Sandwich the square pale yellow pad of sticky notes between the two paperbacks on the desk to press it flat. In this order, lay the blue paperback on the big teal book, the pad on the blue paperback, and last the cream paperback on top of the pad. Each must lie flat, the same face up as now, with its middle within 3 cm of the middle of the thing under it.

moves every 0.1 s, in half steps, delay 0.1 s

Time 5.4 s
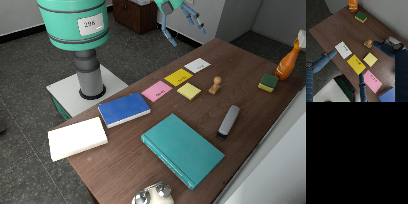C545 R543595443559581499555459428128e442433494

hold
R499500498
R493506493499502503500
R481516484497504507500
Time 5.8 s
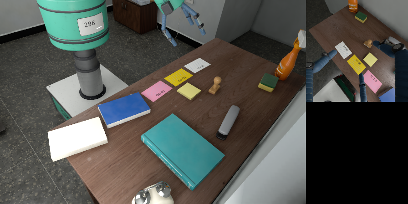C545 R542596443559581499555459428128e443433494

R469528472497506511500e504506488
R457538461495508515500e507510484
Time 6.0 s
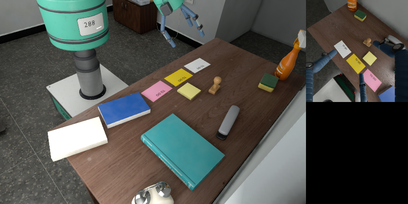C545 R540598441557582497555459427128e443433492

R448548450492510517500e508512479
R436554438489514521500e510514475
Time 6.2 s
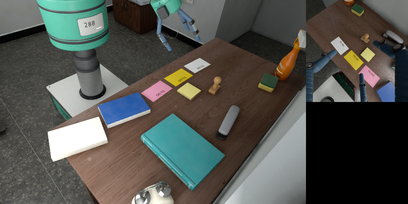C545 R535602436552585494555461426128e444435490

R424556427486516523500e510516470
R418556417483518522500e511518468
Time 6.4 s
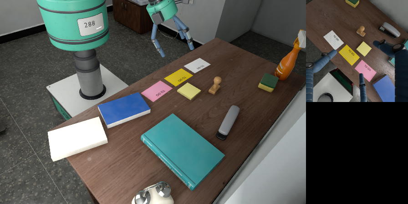C545 R528608429545588489554463425128e445437487

R412556411481518523500
R410552403478518521500
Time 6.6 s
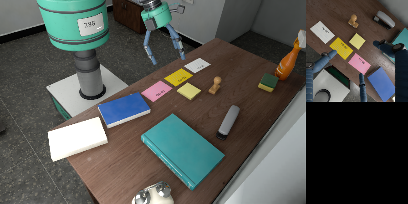C545 R520614420538591481553462424128e446439482

R411546398474518519500
R415538397472518515500e503534463
